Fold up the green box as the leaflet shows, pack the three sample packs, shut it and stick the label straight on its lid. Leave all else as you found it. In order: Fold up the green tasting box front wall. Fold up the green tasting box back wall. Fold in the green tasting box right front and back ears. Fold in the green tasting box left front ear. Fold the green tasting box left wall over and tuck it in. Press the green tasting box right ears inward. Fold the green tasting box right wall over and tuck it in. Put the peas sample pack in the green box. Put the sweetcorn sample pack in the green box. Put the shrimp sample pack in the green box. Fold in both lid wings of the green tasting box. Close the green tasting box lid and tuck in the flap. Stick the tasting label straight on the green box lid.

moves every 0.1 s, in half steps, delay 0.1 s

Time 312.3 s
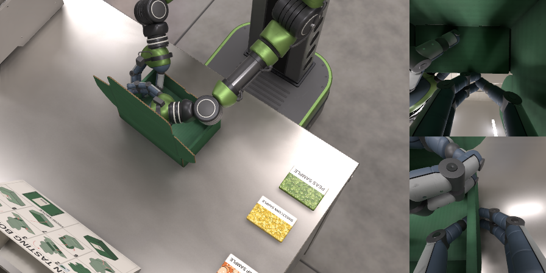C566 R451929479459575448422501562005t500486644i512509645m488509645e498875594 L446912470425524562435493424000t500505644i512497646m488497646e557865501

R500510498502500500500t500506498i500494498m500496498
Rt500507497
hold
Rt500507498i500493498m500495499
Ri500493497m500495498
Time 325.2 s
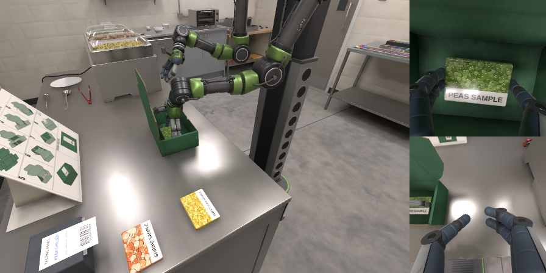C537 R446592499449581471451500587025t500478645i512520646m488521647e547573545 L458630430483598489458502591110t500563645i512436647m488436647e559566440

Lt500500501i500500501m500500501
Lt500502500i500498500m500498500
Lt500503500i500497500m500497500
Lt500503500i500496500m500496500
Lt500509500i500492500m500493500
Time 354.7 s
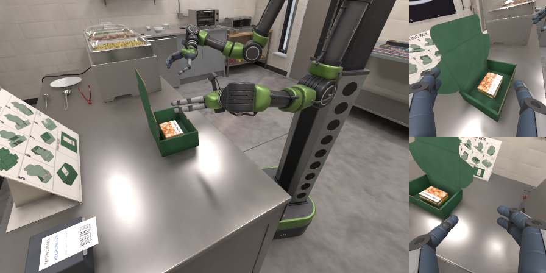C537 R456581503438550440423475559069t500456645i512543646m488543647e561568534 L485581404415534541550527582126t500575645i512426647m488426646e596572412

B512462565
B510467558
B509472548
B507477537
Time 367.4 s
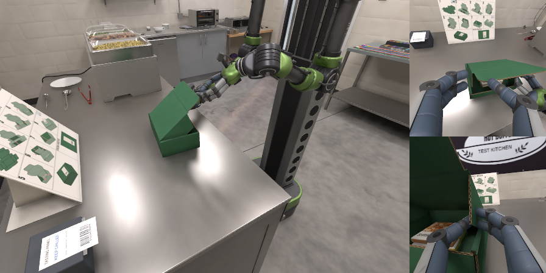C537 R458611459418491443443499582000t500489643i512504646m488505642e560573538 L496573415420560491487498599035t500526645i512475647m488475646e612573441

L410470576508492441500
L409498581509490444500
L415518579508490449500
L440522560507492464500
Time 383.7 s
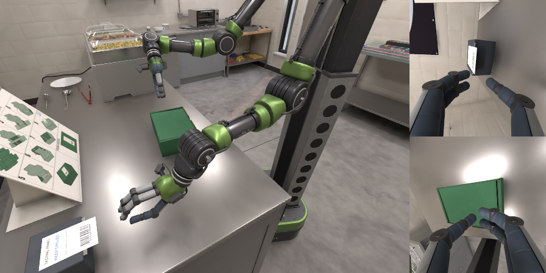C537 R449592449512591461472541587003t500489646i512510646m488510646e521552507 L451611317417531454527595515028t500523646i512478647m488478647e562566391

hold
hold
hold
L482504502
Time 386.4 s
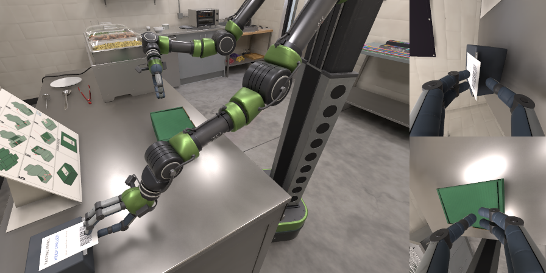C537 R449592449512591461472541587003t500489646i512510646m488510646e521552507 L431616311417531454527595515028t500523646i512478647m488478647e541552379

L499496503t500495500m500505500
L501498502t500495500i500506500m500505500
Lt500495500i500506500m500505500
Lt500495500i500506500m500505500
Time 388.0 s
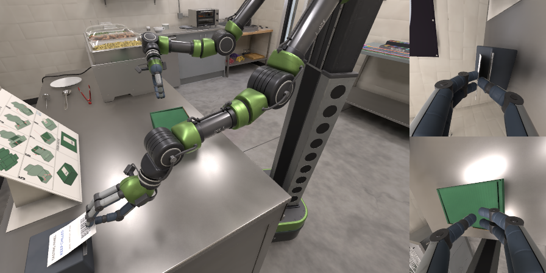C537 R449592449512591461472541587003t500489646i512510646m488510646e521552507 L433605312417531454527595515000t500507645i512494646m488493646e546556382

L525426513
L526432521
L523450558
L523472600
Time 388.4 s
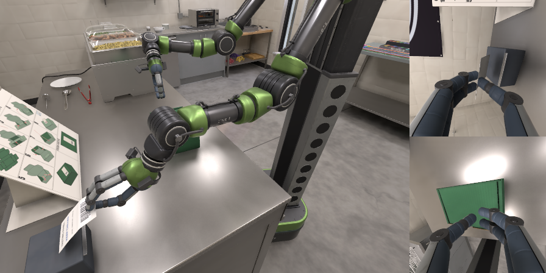C537 R449592448512591461472541587003t500489646i512510646m488510646e521552507 L437593314417531454527595515000t500507645i512494646m488493647e550560385

L522486630
L521490640
L522494642
L522494642
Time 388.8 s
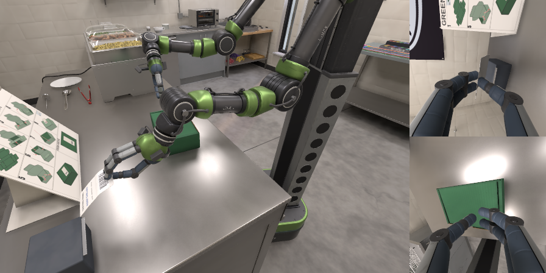C537 R449592449512591461472541587003t500489646i512510646m488510646e521552507 L440590335417531454527595515000t500507645i512494646m488493647e558566395

L522496642
L522496642
L524496642500502500500
L526494641
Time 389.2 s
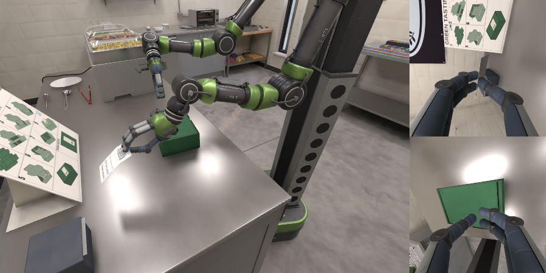C537 R449592449512591461472541587003t500489646i512510646m488510646e521552507 L443590359417531454527595515000t500507645i512494646m488493647e566570405

L528494640
L528496640498504501500
L530496640
L532498639500504500500
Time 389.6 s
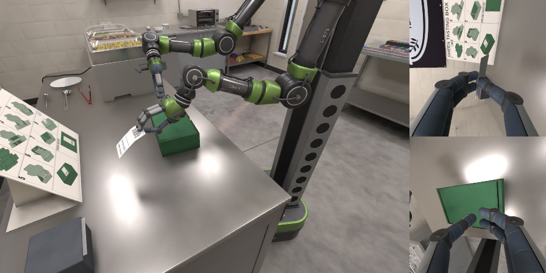C537 R449592449512591461472541587003t500489646i512510646m488510646e521552507 L447589383416531455527595514000t500507645i512494646m488493647e573572410

L537500637501506502500
L543502635501508502500
L549506633501508502500
L554508630501510502500
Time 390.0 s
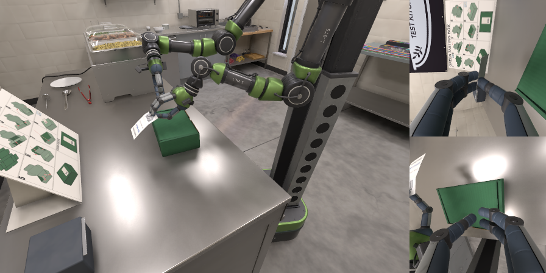C537 R449592449512591461472541587003t500489646i512510646m488510646e521552507 L453590406415530457527595513000t500507645i512494646m488493647e579573414

L559512626500510500500
L561516619500510500500
L559518609500510500500
L554520594502510499500
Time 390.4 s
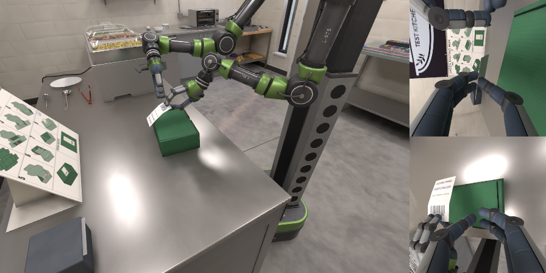C537 R449592449512591461472541587003t500489646i512510646m488510646e521552507 L461591425413530461528595512000t500507645i512494646m488493647e585573414

L537514561
L521506531
hold
hold
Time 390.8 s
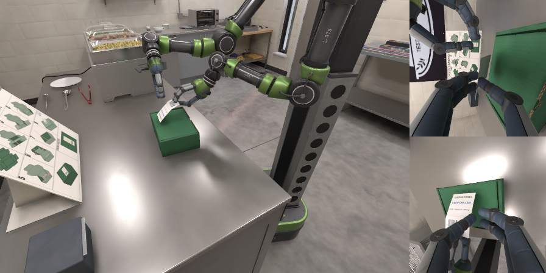C537 R449592449512591461472541587003t500489646i512510646m488510646e521552507 L468594438411530465528595511000t500507645i512494646m488493647e587573414

hold
hold
hold
L502500499
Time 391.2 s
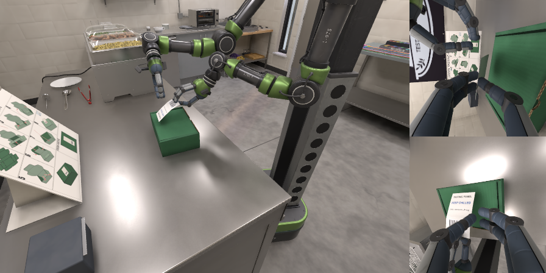C537 R449592449512591461472541587003t500489646i512510646m488510646e521552507 L468594438411531465528595511000t500507645i512494646m488493647e588573414

hold
hold
R508506480500498500500 L502510499
R515514463500496500500 L502520499
R519520449 L503530501
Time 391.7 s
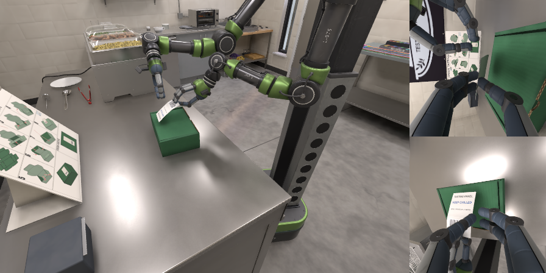C537 R449592447513591461471541587003t500489646i512510646m488510646e521551507 L468595438411531465529595511000t500507645i512494646m488493647e588573414

R522522444500494500500 L504530501499500498500
R521522442 L509530503502500493500
R522522444500494500500 L515528506506500485500
R521526449 L517530507511500475500
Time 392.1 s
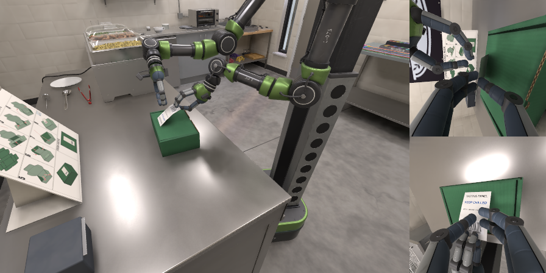C537 R452596438514591462469541586003t500489646i512510646m488510646e521551503 L469600438412533465531594512000t500507645i512494646m488493647e588573414

R519534456500496500500 L515530506512500466500
R515544470 L508526504515500461500
R509552484 L503522501517500456500
R507550496 L498516501518500458500
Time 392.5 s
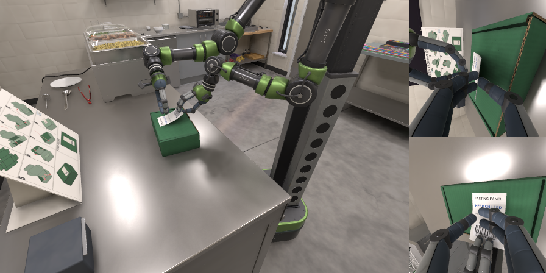C537 R455603431515591462467541585003t500489646i512510646m488510646e521550499 L471606439420551468548586518000t500507645i512494646m488493647e585573415

R504542501 L497514499515500461500
R503532501 L498508501510500473500
R503526501
R503520501
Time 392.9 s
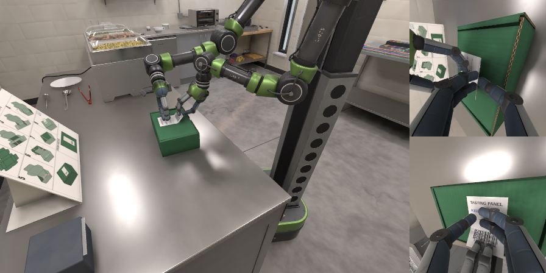C537 R455610431515591462467541585003t500489646i512510646m488510646e520549498 L470609438432568473564573525000t500507645i512494646m488493647e577572418

R504516501
Rm500502501
Ri500503502
Ri500505503m500505503
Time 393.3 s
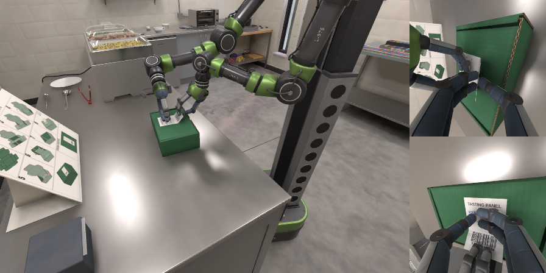C537 R455611431514591462467541585000t500489646i512506645m488507645e519548498 L470609439433569473564572525000t500507645i512494647m488493647e576572418

Ri500506503
Rm500506503
Ri500507504m500507503
Ri500508504m500508504
Ri500509504
Ri500510504m500509504 Lt500497499i500503499m500502499
Ri500510504m500509504 L502496499t500499500i500500501m500500501
Ri500510504m500510503 L502494499t500502500i500498500m500498500
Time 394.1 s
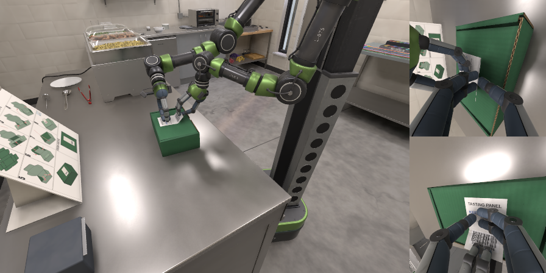C537 R455611431514591462467541585001t500489646i512507645m488507646e519548498 L470609439433569473564572525000t500507645i512494647m488493647e576572418

Ri500511504 L502492499t500503500i500497500m500497500
Rm500510503 L503492501t500504499i500496499m500496499
Ri500511505m500510504 L503492501t500507499i500492500m500492500
Ri500512505m500510504 Lt500510499i500490500m500490500
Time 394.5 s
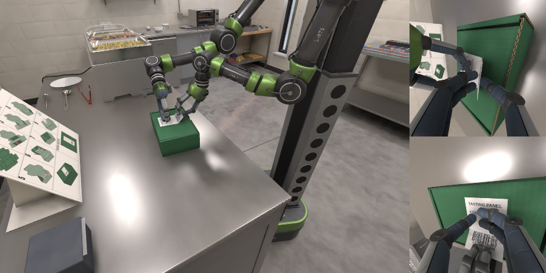C537 R455611431514591462467541585002t500489646i512508646m488508646e520548498 L470608438433569473564572525004t500512646i512491647m488491647e576572418

Rm500511504 Lt500509498m500492500
R504512501i500512505 L505496503t500507498
Ri500513505 L510496505
Rm500511504 L517496507t500501499
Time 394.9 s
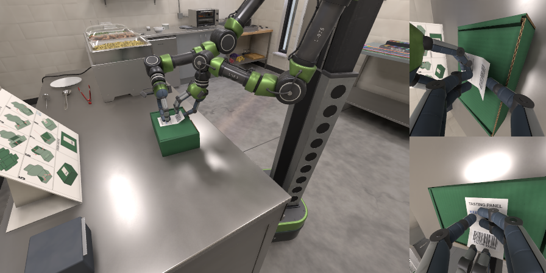C537 R455611431514591462467541585002t500489646i512508646m488509646e520548498 L470608438433569473564572525024t500523645i512482647m488482647e576572418

Rm500512504 L524494509t500499499
Ri500514505 L528494509t500498499
Ri500515505 L531492511t500497499
L527494510
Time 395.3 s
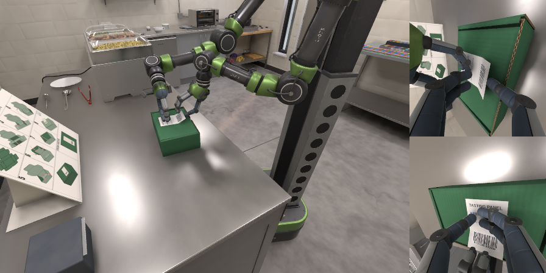C537 R455611431515591462467541585002t500489646i512508646m488509646e520548498 L472608439432569473564573525026t500524645i512481647m488481647e577572417

Ri500515505m500513504 Lt500497501
Ri500515505
Ri500515505
Ri500516505
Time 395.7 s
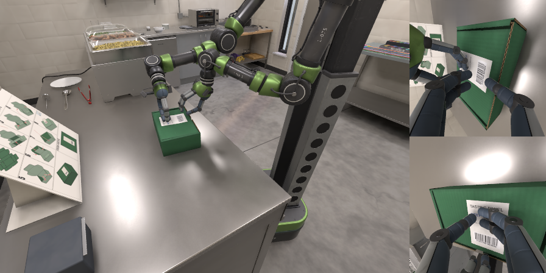C537 R455611431514591462467541585003t500489646i512509646m488510646e519548498 L475607440433569473564572525023t500521645i512481647m488481647e579572417

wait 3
Ri500517505 L498500501
hold
Rm500513504
hold
Ri500518505
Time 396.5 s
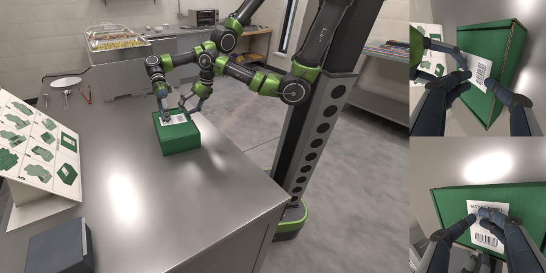C537 R455611431514591462467541585003t500489646i512509646m488510647e519548498 L475607440433569473564572525022t500520646i512481647m488481647e579572417

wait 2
R503504501500500500500 L527494506
R504492501 L552488506
R517482507500502500500i500518504 L569482492
R535476516502504499500 L569478473
R559478525i500510502m500505501 L565478453
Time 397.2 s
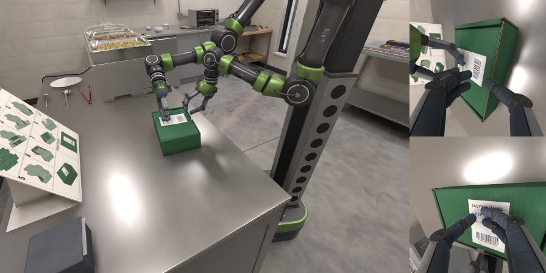C537 R455609430514591461467541585010t500489646i512516649m488517649e521549498 L481606441433569473564572525022t500520646i512481647m488481647e584573415

R573484528i500503501m500495498 L558478441
R570498525i500489498m500490497 L551480432
R555514520i500485496m500490497 L541482427
R532526513m500493498 L531484422
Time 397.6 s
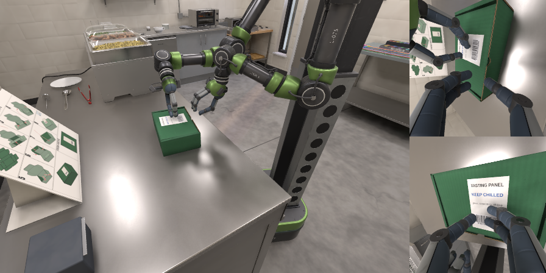C537 R465607435514591462468540586014t500489646i512524650m488517649e533559503 L491602432433569474564572525022t500520646i512481647m488481647e595573410

R515532508i500492498 L523486418
R505530503 L521486417
R504524501 L521486417
L521484417
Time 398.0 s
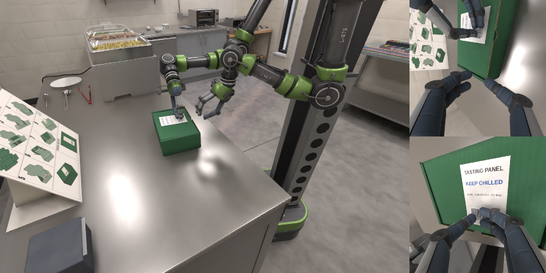C537 R469611436514591462468541586003t500489646i512509646m488509646e536561505 L496600418433569474565572525022t500520646i512481647m488481647e603572409

Ri500503501 L520486422
R506512498i500505502m500504502 L513490445
Ri500506502 L507496470
Ri500507503m500506503
